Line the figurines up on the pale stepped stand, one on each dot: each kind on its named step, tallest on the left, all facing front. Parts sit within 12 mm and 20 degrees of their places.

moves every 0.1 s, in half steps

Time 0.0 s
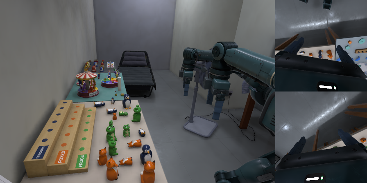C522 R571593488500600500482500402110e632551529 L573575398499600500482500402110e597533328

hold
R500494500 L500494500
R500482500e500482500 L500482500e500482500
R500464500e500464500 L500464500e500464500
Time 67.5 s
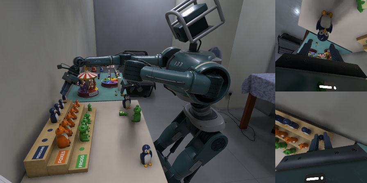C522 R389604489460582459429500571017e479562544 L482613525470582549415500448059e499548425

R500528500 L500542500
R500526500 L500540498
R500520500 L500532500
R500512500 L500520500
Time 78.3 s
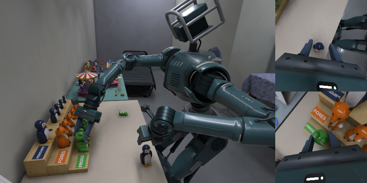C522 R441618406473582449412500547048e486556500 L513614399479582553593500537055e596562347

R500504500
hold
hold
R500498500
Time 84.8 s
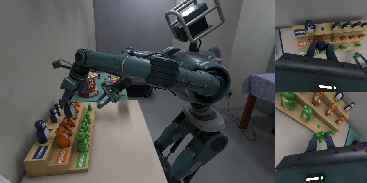C522 R443616483427568491441445559028e482555559 L425579415450587504510501599033e518534376

R450498486438552496500 L374510519501456515500
R452502487438550496500 L397540515502464513500
R454504485440548497500 L423562510500474510500
R461508489450540496500 L459572502
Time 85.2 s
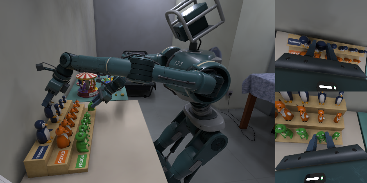C522 R433617480426566488469482593028e483565560 L403585419444583491484500599033e504540397

R469510490462530497500 L486564497500496502500
R483508495478518500500 L499544494
R494504497 L501524496
R500502500 L500510498500500500500
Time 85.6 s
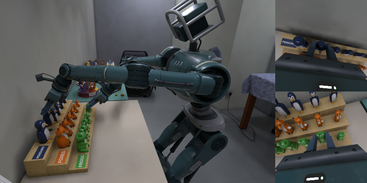C522 R429618479424564487483500599028e483570559 L401594419444582490483500598033e503545398

R500500500500500500500e498492500
hold
R500500500
hold
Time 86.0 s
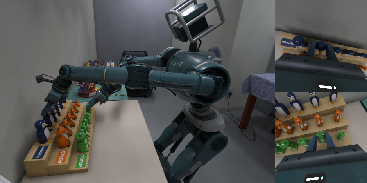C522 R429618479424564487483500599028e483569559 L401595419444582490482500598033e503546398

hold
R500512500 L500512498
R500524500 L500524500
R500532500 L500534500
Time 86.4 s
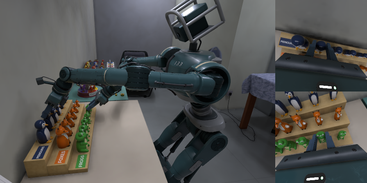C522 R429622479424564487483500599028e483570558 L401598419444582490482500598033e502547398

R500532500 L500532500
R502524500 L502522500
R502512500500500500517 L500512500500500500517
R500502500
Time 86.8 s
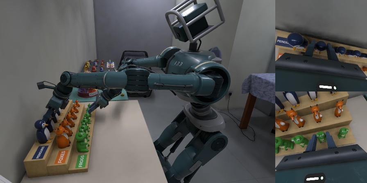C522 R429626479424564487483500599036e483573558 L401602419444582490482500598043e502549398

hold
hold
L502498500
R500492500 L502490500
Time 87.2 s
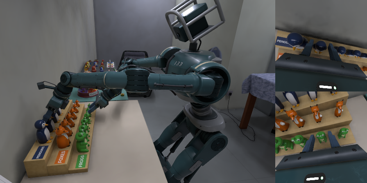C522 R429626479424564487483500599045e483573558 L401602419444582490483500598050e502549398

R502480500 L502476500
R506458501 L516456503
R514440503 L536442505
R537436507e501462518 L566456507
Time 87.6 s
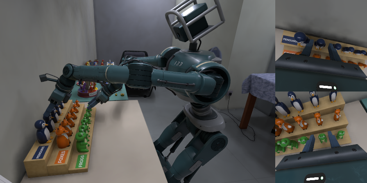C522 R431616479424564487483500599045e483570559 L406593420443582490482500598050e504543394

R562444514500500500535 L594482510500500500530
R582460518 L611508513e552456431
R590470517 L621518515
R594480518 L625526516
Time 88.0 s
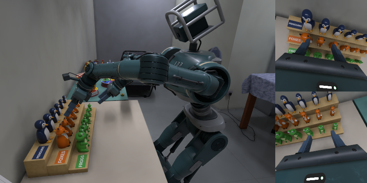C522 R448608483424564487483500598068e484565564 L429594422443581490482500598077e514534380

R592488518e504500511 L626530514
R580496517e502498502 L624532514
R561500514 L624534514502500498500
R537502507 L621538515e533502468
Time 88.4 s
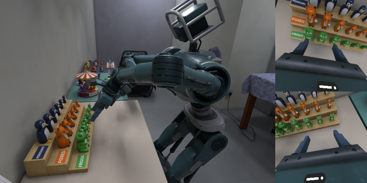C522 R463607486424564487483500598080e485565565 L455600425443581490482499598080e523532370

R518500501 L615536514e523504478
L598532511e515504485
L576526508
L546516505
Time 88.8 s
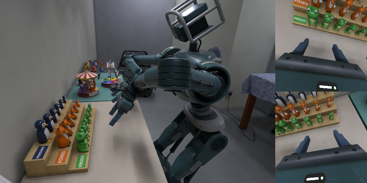C522 R464607486424564487483500598080e485565565 L473607427443581490482499598080e527533366

L524510505
L510504502
hold
L500500500
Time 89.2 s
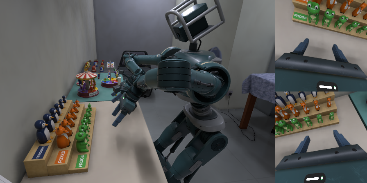C522 R464607486424564487483500599080e485565565 L475607427443582490482500598080e527534366

hold
hold
hold
hold
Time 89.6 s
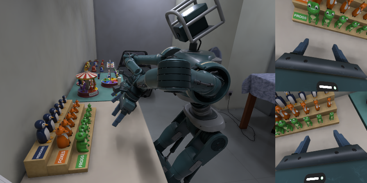C522 R464607486424564487483500599080e485565565 L475607427443582490482500598080e527534366

hold
hold
hold
hold
